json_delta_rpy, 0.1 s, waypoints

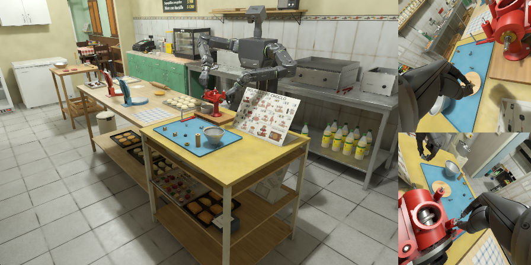R 569 -18 248, 0 0 -100, 82 57 0, 3, tips 13 28 104, 13 51 105, 5 36 62, -8 34 55, -18 33 50. L 570 243 191, -1 0 -100, -78 63 1, 3, tips 14 -28 105, 15 -49 106, 5 -38 52, -9 -36 47, -18 -35 43. Base. Camera 1752 1483 765, -54 -73 -42, -80 60 -3

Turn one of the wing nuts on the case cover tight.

{"right": {"position": {"x": 0.1, "y": 0.4, "z": 0.7}, "rotation": {"roll": 0.0, "pitch": 0.0, "yaw": 12.1}, "grip": 0.06, "thumb": {"thumb_x": -0.4, "thumb_y": -1.4, "thumb_z": 0.4}, "index": {"index_x": -0.4, "index_y": 1.6, "index_z": 0.3}, "middle": {"middle_x": 0.2, "middle_y": 0.0, "middle_z": 0.1}, "ring": {"ring_x": -0.1, "ring_y": 0.1, "ring_z": 0.4}, "little": {"little_x": 0.2, "little_y": 0.1, "little_z": 0.4}}, "left": {"position": {"x": -0.5, "y": -0.7, "z": 0.6}, "rotation": {"roll": -0.5, "pitch": 0.0, "yaw": 0.4}, "grip": 0.00, "thumb": {"thumb_x": 2.1, "thumb_y": -16.1, "thumb_z": -5.9}, "index": {"index_x": 0.9, "index_y": 15.9, "index_z": -6.3}, "middle": {"middle_x": 0.0, "middle_y": -0.1, "middle_z": 0.0}, "ring": {"ring_x": 0.7, "ring_y": 1.5, "ring_z": 1.3}, "little": {"little_x": 0.6, "little_y": 1.0, "little_z": 1.0}}, "base": {"forward": -0.2, "left": -0.1, "turn_left": 0.0}}
